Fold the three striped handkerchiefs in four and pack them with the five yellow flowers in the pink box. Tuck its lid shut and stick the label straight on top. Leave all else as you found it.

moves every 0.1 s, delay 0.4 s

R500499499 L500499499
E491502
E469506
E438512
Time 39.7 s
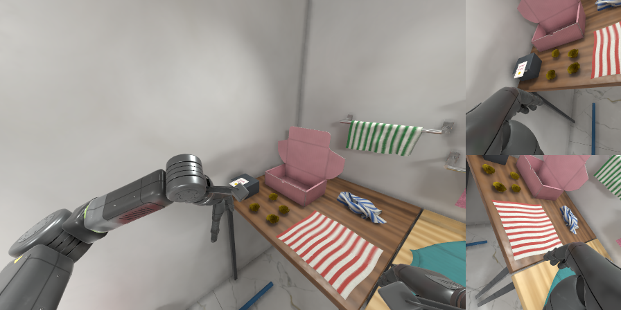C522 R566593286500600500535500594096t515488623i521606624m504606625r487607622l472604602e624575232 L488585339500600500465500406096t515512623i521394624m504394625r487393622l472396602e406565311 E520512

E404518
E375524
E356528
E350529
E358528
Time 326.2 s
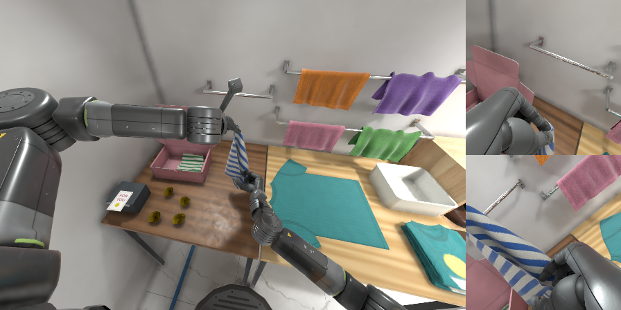C543 R507622350430521568569500572011t515528625i515565625m506543574r490540566l479539560e583625251 L504574362561568539554500416000t513459625i517449626m506455563r490457556l478459551e410538313 E508542

Rt500505500i500495500
Rt500505500i501495500
Rt500505500i501495500
Rt500504500i501495500
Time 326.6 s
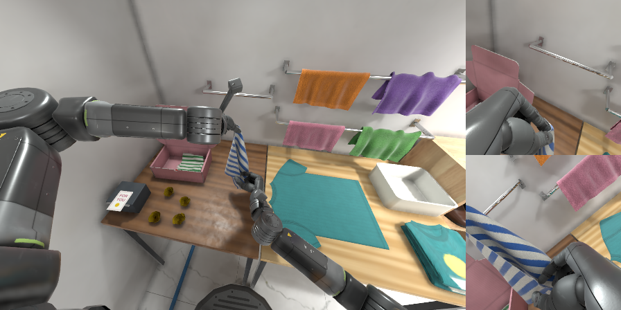C543 R507622350430521568569500572002t515534625i515561625m506543574r490540566l479539560e583625251 L504574362561568539554500416000t513459625i517449626m506455563r490457556l478459551e410538313 E508542

Rt500506499i501494499
Rt500507499i501493498
Rt500505499i500495499
Rt501508497i501490497m500500499r500500499l500500499
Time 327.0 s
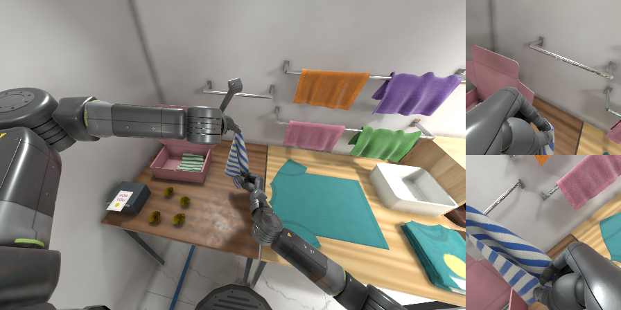C543 R507622350430521568569500572000t515540625i516555626m506543574r490540566l479539560e583625251 L504574362561568539554500416000t513459625i517449626m506455563r490457556l478459551e410538313 E508542

Rt501513495i502485495m500500497r500500497l501500497
hold
Rm500500497r500500497l501501497
Rm500500497r500500497l501500498
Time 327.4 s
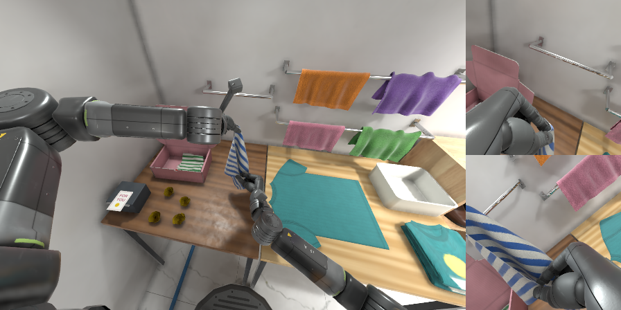C543 R507622350430521568569500572000t515541626i516555626m506543574r490540566l479539560e583625251 L504574362561568539554500416000t513459625i517449626m506455563r490457556l478459551e410538313 E508542

Rm500500497l500500498
Rm500500497r500500497l500500498
Rm500500497l500500498
Rm500500497r500501497l500501498
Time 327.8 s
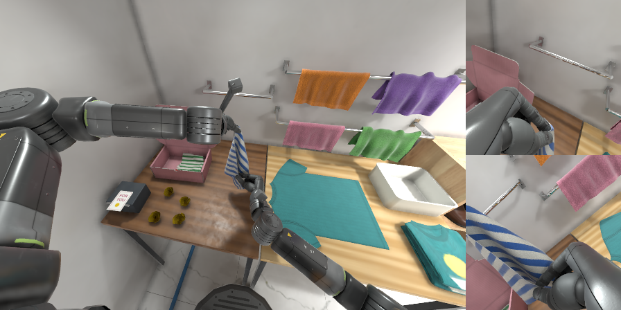C543 R507622350430521568569500572000t515539626i516552626m506543571r490540563l479539556e583625251 L504574362561568539554500416000t513459625i517449626m506455563r490457556l478459551e410538313 E508542

Rm500500497l500501498
Rm500500497r500501498
Rm500501498r500501498l500501499
R502499499l500501499 L500499499500498501500
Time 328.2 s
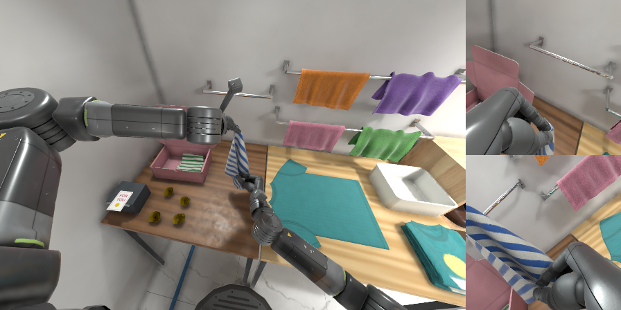C543 R507622350430521568569500572000t515539626i516552626m506543567r490540560l479540554e583625251 L504574362561568539554500416000t513459625i517449626m506455563r490457556l478459551e410538313 E508542

R505498498499499498500m500501499r499501499 L499500499499496502500
R510497497497498496500r499502499e516491505 L497501499497494503500
R514495496496497495500e522487507 L496501499495491504500
R517494496495497494500 L494502499494488505500
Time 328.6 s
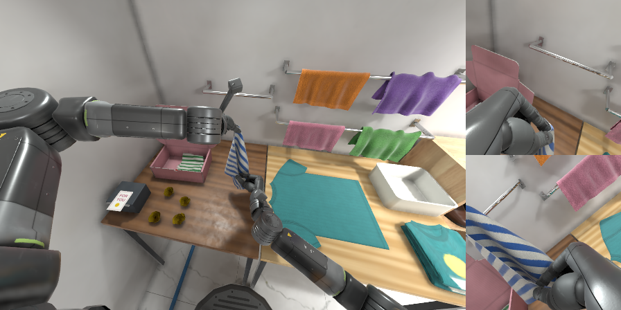C543 R507622350430521568569500572000t515539626i516552626m507544564r490541557l478541552e583625251 L504574362561568539554500416000t513459625i517449626m506455563r490457556l478459551e410538313 E508542

R517493495494496493500 L494503498494487505500
R516493496494496493500 L492504497494487505500
R515492496494496493500 L491504496494487506500
R513492495494496493500 L490505496493487506500
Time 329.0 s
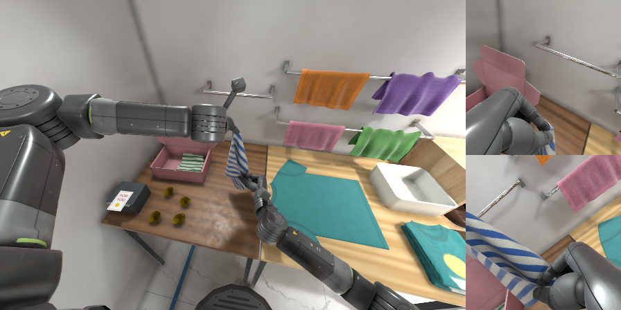C543 R510621349429526566568499573000t515539626i516552626m506545563r490543556l478542551e588623253 L502575362556572541560499420000t514459625i517449626m506455563r490457556l478459551e413537315 E508542

R511490495494496493500 L490505496493487506500
R509491495494496492500 L490505496493486506500
R507491496494496492500 L490505495494486506500e515495503
R505491495494496492500 L490506495494487506500
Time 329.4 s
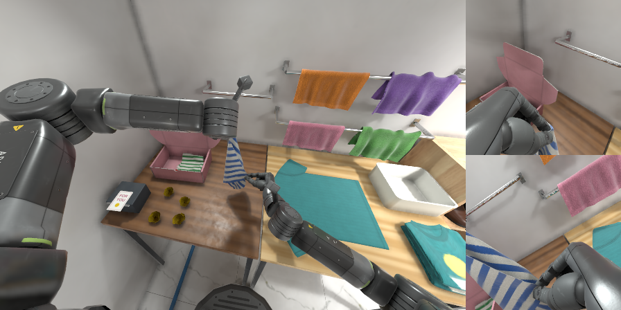C543 R516619348429538560564499577000t515539626i516552626m506545563r490543556l478542551e597616255 L499577361543579544574498432000t514459625i517449626m506455563r490457556l478459551e419535316 E508542

R503490495494496493500e510481514 L489506495493487506500
R500489495494495491500 L487507494492487505500e511494501
R498488496494494489500 L486507494492488503500e507487498
R496487495494493488500 L484507493491488502500e503484496
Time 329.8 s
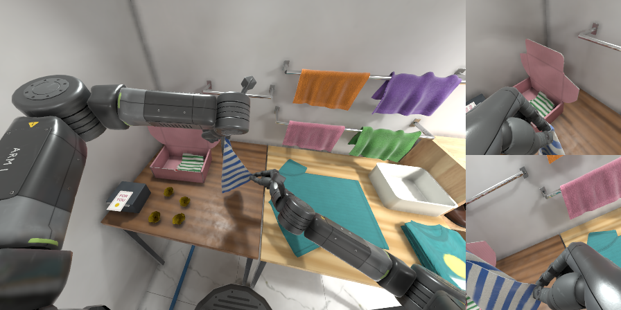C543 R520617346431549552560499580000t515539625i516552626m506545563r490543556l478542551e603610259 L494580360528586543585498447000t514459625i517449626m506455563r490457556l478459551e425534318 E508542

R496485494494492488500 L482507491491488502500e502486496
R495484492494492487500 L481509489490488502500e500488496
R494484490494492487500 L481510488490488502500e499489496
R493484489494492487500 L481509486490488502500e498490496
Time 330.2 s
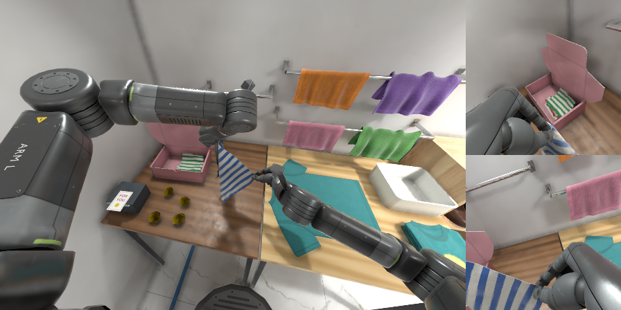C544 R521613344434562543554499584000t514540625i516552626m506545563r490543556l478542551e606602265 L489583358515591538593500463000t514459625i517448626m506455563r490457556l478459551e429531318 E508542

R494484489494492488500 L481509485491488502500e498490496
R493485488494493488500 L482509484491488502500e499490496
R493487487494493487500 L484510483490488502500e501492497
R492489485494493488500 L486510481491489501500e501492497
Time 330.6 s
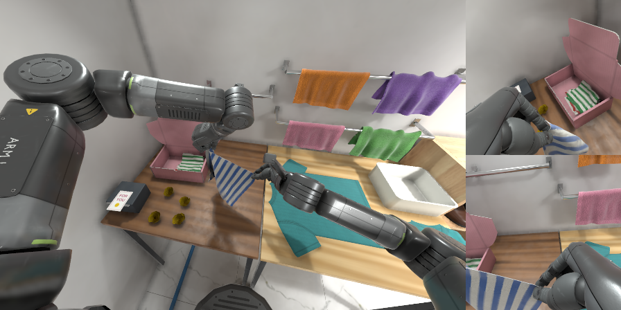C544 R520608341442575531545498589000t514540625i516552626m506545563r490543556l478542551e606594273 L481587354507596527598499479000t514459625i516448626m506455563r490457556l478459551e429526316 E508542

R492491483495493489500 L488510479492490501500e500491496
R492492481497494490500 L489509477494492500500e503483493
R492493478498495491500 L490509474494493500500e510470487
R492493475498495491500 L490508473495493500500e518461482
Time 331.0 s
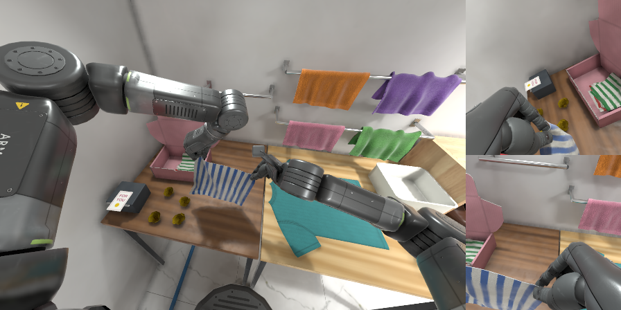C544 R518603336453586519536499593000t514540625i516552626m506545563r490543556l478542551e603587281 L474592348501599516600500495000t514459625i516448626m506455563r490457556l478459551e429522315 E508542

R492495473497495492500 L490508472495493500500e521463481
R492496476498496493500 L492506475496494499500e518472484
R494497481498497494500e490490510 L494504480496495499500e513481488
R495498487e494490507 L496502487e509489493
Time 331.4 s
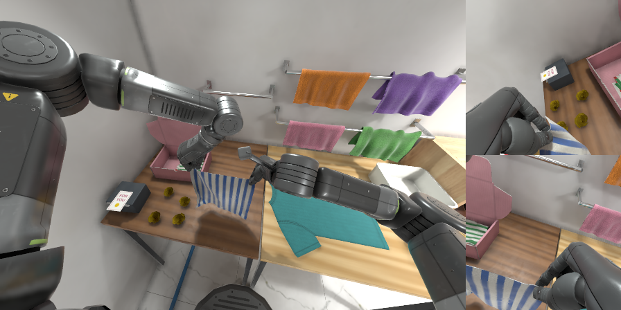C544 R515601328464593511528499596000t514540625i516552626m506545563r490543556l478542551e599582286 L470596339499600507600500507000t514459625i516448626m506455563r490457556l478459551e431516312 E508542

R498499494 L498501493499498500500
hold
hold
hold
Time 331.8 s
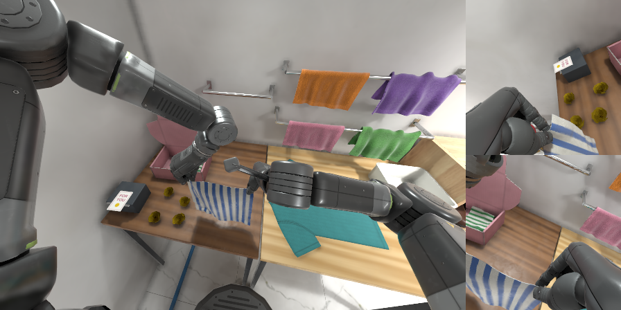C543 R512600319473596507522499598000t514540625i516552626m506545563r490543556l478542551e594579291 L466599329500600501599500515000t514459625i516448626m506455563r490457556l478459551e438504306 E508542

hold
hold
hold
hold
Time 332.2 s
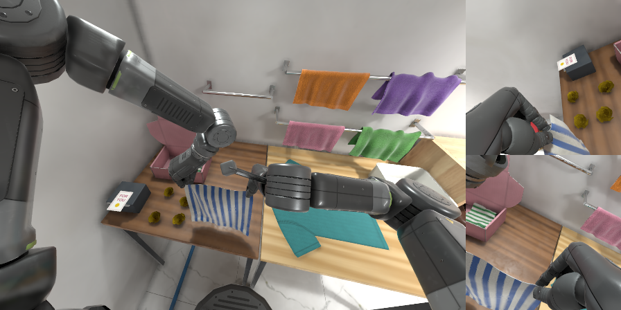C543 R512600318474596506522500598000t514540625i516552626m506545563r490543556l478542551e594578292 L466600328500600500599500517000t514459625i516448626m506455563r490457556l478459551e439502305 E508542

hold
hold
hold
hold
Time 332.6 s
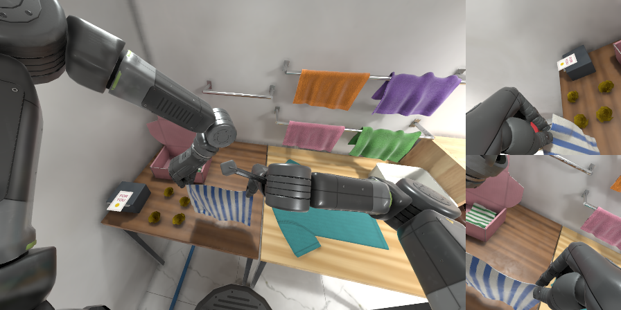C543 R512600318474596506522500598000t514540625i516552626m506545563r490543556l478542551e594578292 L466600328500600500599500517000t514459625i516448626m506455563r490457556l478459551e439503305 E508542

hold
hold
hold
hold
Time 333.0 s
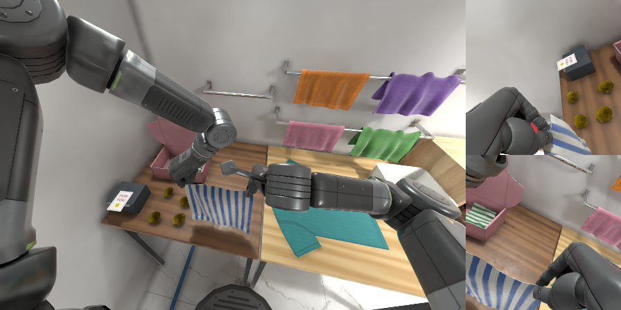C543 R512600318474596506522500598000t514540625i516552626m506545563r490543556l478542551e594578292 L466600328500600500599500517000t514459625i516448626m506455563r490457556l478459551e439503305 E508542

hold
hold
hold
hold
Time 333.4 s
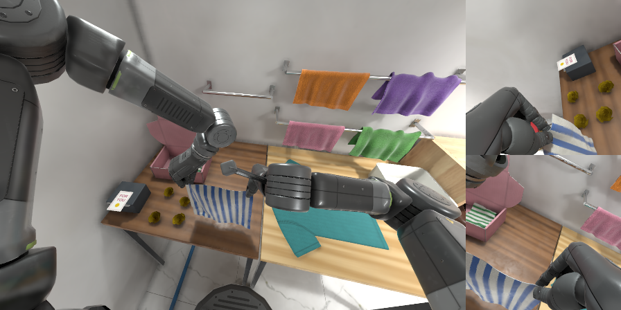C543 R512600318474596506522500598000t514540625i516552626m506545563r490543556l478542551e594578292 L466600328500600500599500517000t514459625i516448626m506455563r490457556l478459551e439503305 E508542

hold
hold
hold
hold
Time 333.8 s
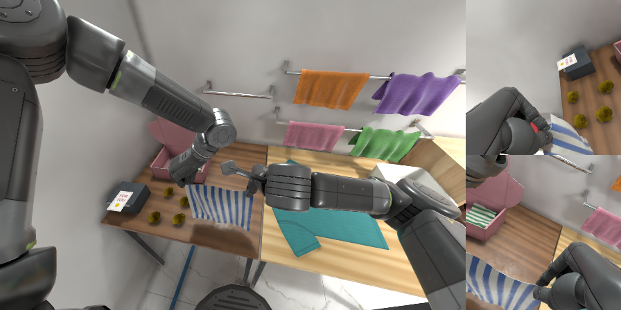C543 R512600318474596506522500598000t514540625i516552626m506545563r490543556l478542551e594578292 L466600328500600500599500517000t514459625i516448626m506455563r490457556l478459551e439503305 E508542

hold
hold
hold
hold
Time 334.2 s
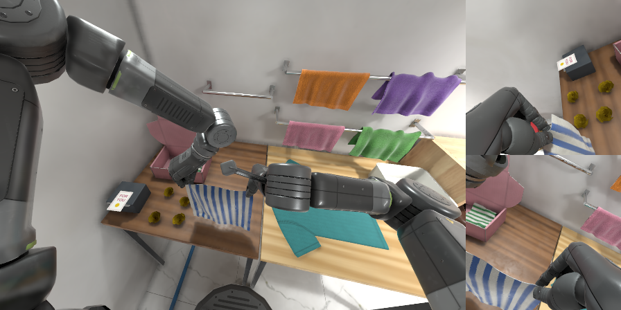C543 R512600318474596506522500598000t514540625i516552626m506545563r490543556l478542551e594578292 L466600328500600500599500517000t514459625i516448626m506455563r490457556l478459551e439503305 E508542

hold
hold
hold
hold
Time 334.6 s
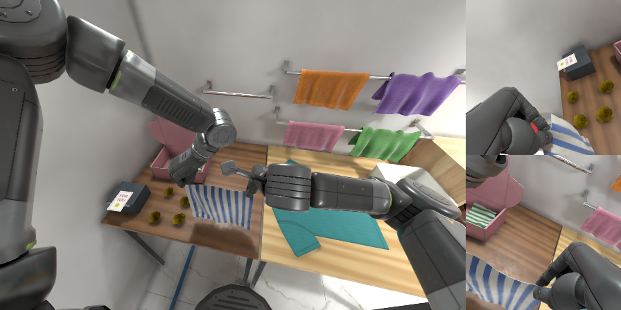C543 R512600318474596506522500598000t514540625i516552626m506545563r490543556l478542551e594578292 L466600328500600500599500517000t514459625i516448626m506455563r490457556l478459551e439503305 E508542

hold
R501502501 L500502501
R502505503 L501505504
R503509506500500499500 L502509508
R504511509 L503511510e500515510
R504513511 L502513512e497520513
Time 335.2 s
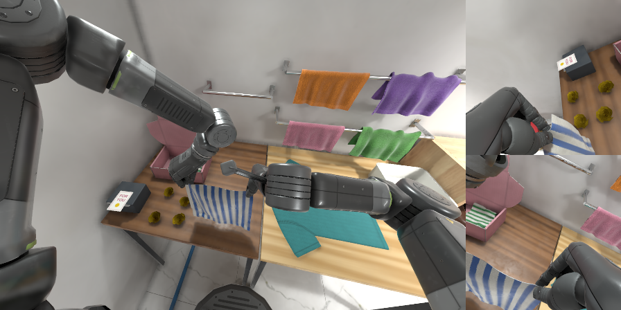C543 R512600318474596506522500598000t514540625i516553626m506545563r490543556l478542551e594578292 L466600328500600500599500517000t514459625i516448626m506455563r490457556l478459551e439503305 E508542

R504514512 L502514512e498520513
R503514513 L502514513
R503514513 L503514513500501500500e501519511
R503514513 L503514513e498521511
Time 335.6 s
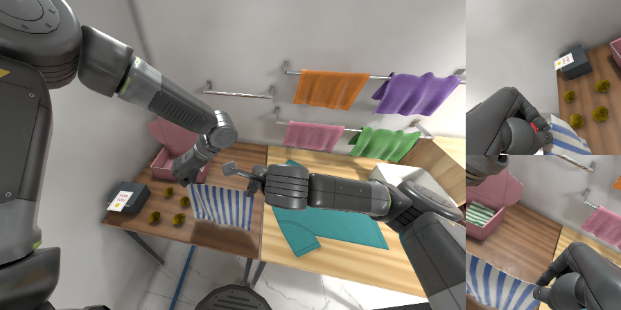C543 R513603321475597506521500598000t514540625i516553626m506545563r490543556l478542551e595579291 L467603331500600500599500517000t514459625i516448626m506455563r490457556l478459551e440506307 E508542

R503513513 L503514513e499522511
R503514513 L502514514e499521510
R503514513 L503513513e499523510
R503514514 L503514513
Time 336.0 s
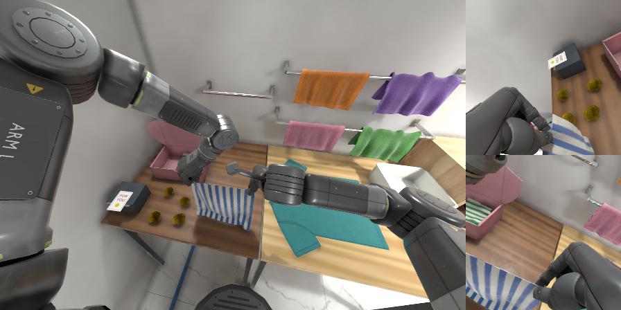C543 R514609326475597505521500598000t514540625i516553626m506545563r490543556l478542551e597581288 L468609336500600500599500517000t514459625i516448626m506455563r490457556l478459551e440513312 E508542

R503513514 L503514513
R503513514 L503514514e504519507
R503513513 L503513514e500522507
R503514513 L502513514
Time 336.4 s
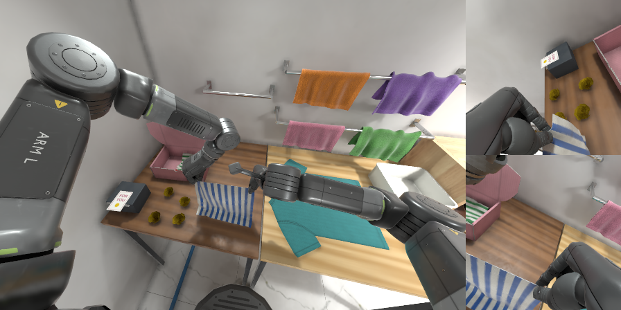C544 R516615331475597505521500598000t514540625i516552626m506545563r490543556l478542551e598583286 L469615342500600499599501516000t514459625i516448626m506455563r490457556l478459551e439522316 E508542

R503514513 L502514513
R503514513 L503514513e505520505
R503513513 L503514513e503523505
R503513514 L503513514e503522504
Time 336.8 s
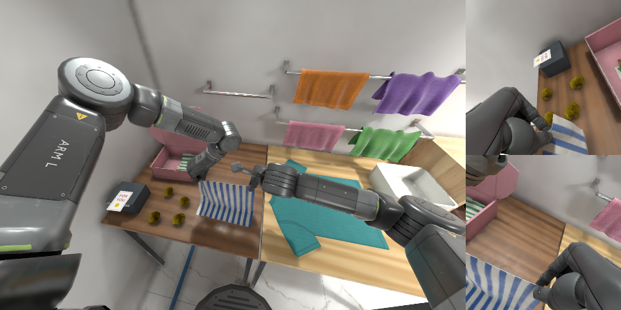C544 R517621337475597506522500598000t514540625i516552626m506545563r490543556l478542551e598585286 L470621348500600499599500516000t514459625i516448626m506455563r490457556l478459551e440530319 E508542

R503513514 L503513514e504522504
R503513514 L503513514e504525503
R502514513 L503515513e502527502
R502512513 L502512513e505524502
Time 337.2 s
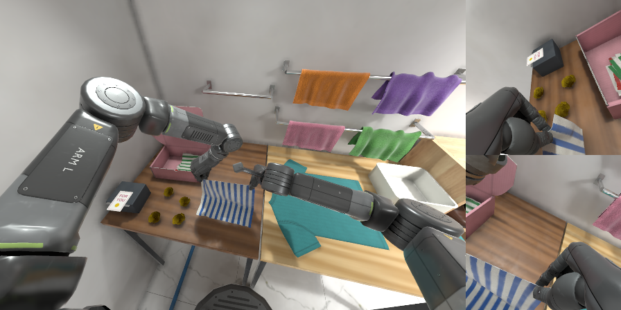C544 R518627343475597506522500598000t514540625i516552626m506545563r490543556l478542551e598587285 L471627353500600500599500516000t514459625i516448626m506455563r490457556l478459551e442538321 E508542

R502514511 L502514511
R503509510 L502509509
R502506507 L502506507
R501503503 L501503503
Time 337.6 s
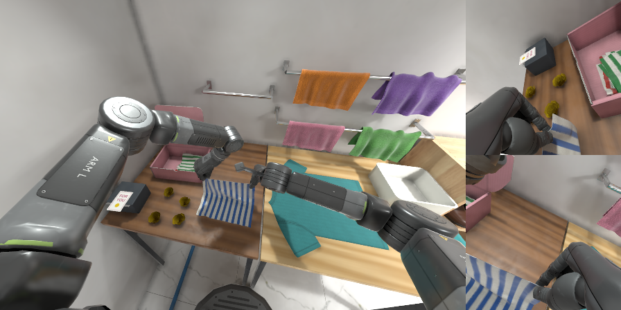C543 R519632349475597506521500598000t514540625i516552626m506545563r490543556l478542551e597589285 L473632359500600500599500516000t514459625i516448626m506455563r490457556l478459551e443548322 E508542

hold
L499499499
hold
hold
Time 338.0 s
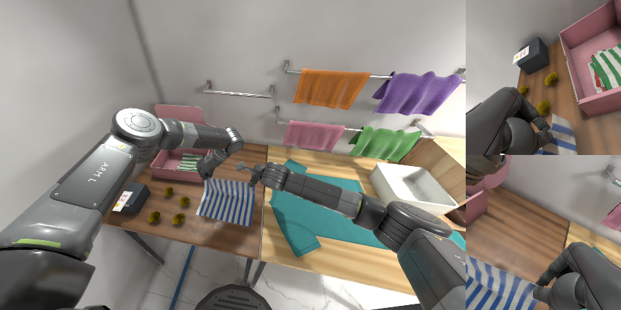C544 R520637353475597506521500598000t514540625i516552626m506545563r490543556l478542551e595590285 L474637363500600500599500516000t514459625i516448626m506455563r490457556l478459551e446553322 E508542

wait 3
L500499499e499505500
Le494510499
Le495513500
R499500497 L499500497
R499500494500499500500 L498501494
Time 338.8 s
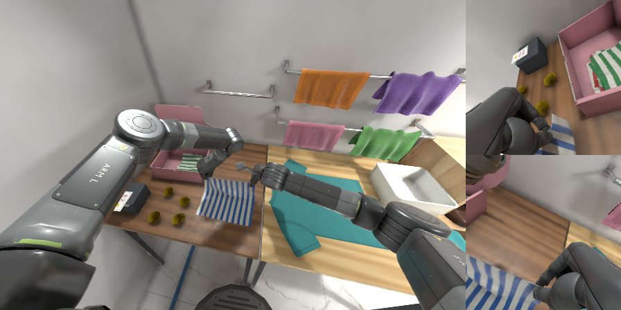C544 R520637353475597506522500598000t514540625i516552626m506545563r490543556l478542551e595590285 L474637364500600500599500516000t514459625i516448626m506455563r490457556l478459551e447553322 E508542

R499502490 L498502490
R498503486e504501497 L497503487
R498505484 L496504485500499499500
R497505484 L496506484
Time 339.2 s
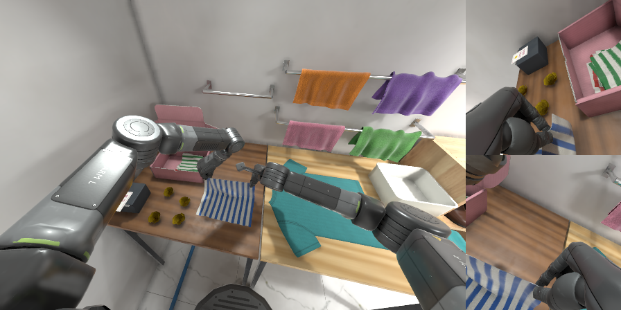C544 R520637353475597506522500598000t514540625i516552626m506545563r490543556l478542551e595590285 L474637363500600500599500516000t514459625i516448626m506455563r490457556l478459551e445557322 E508542

R497507484 L496507484
R497508484 L497508484
R497509485 L496508485
R497509486 L497509485
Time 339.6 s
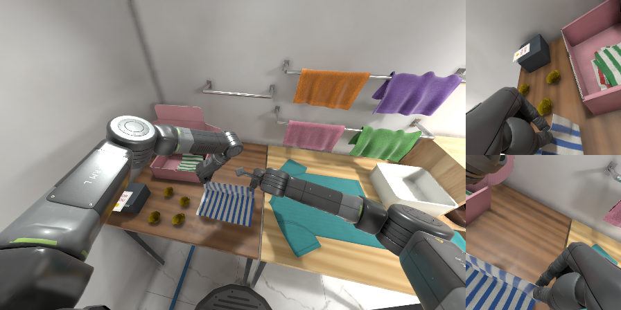C544 R519639349475597506521500598000t514540625i516552626m506545563r490543556l478542551e597591283 L472639359500600500599500517000t514459625i516448626m506455563r490457556l478459551e441557322 E508542

R497510486 L497510485
R498511486 L497511486
R498512486 L497512487
R498512487 L498512487e492520497
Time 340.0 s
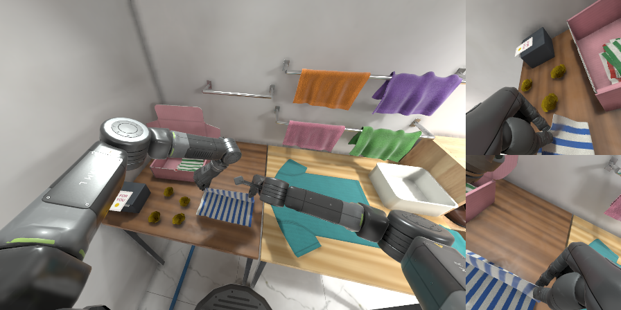C544 R518642343475597506521500598000t514540625i516552626m506545563r490543556l478542551e597594281 L471642353501600500599499517000t514459625i516448626m506455563r490457556l478459551e438558322 E508542

R497512488 L498512487e485535493
R497513488e500505496 L497513488e483542490
R497513488 L496513489e487538489
R498513489 L497513489e490531489
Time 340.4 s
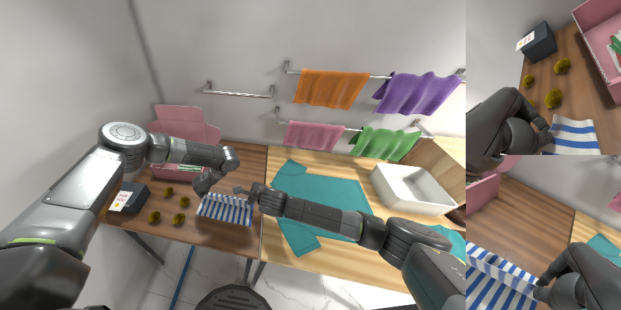C544 R517647338475597506521500598000t514540625i516552626m506545563r490543556l478542551e597597279 L470647348501600500599499517000t514459625i516448626m506455563r490457556l478459551e436560322 E508542

R499514489 L498514489e494526490
R499514490 L498514490e495523491
R498514490 L498514490e496520492
R498513491 L498513490e497518492
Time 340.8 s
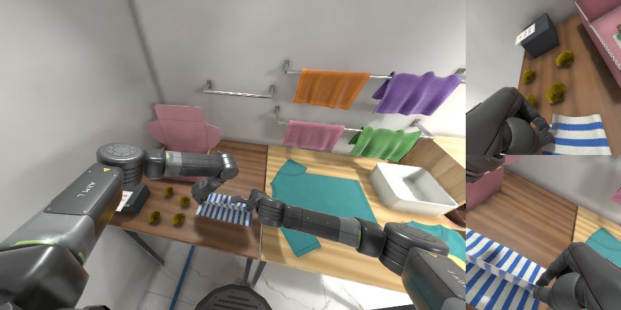C544 R516652333475597506521500598000t514540625i516552626m506545563r490543556l478542551e597599277 L469652344500600499599500517000t514459625i516448626m506455563r490457556l478459551e430574318 E508542

R498510492 L498511492e498514493
R499508493 L499508494e499510495
L499505496e499507497
R500501498
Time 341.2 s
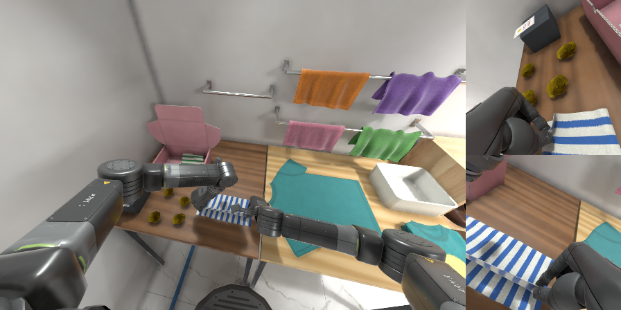C544 R516658329475597505521500598000t514540625i516552626m506545563r490543556l478542551e597602274 L468658340501600500599500517000t514459625i516448626m506455563r490457556l478459551e427584315 E508542

L500499499
hold
hold
Ri502488496 Lt502488496i502511496
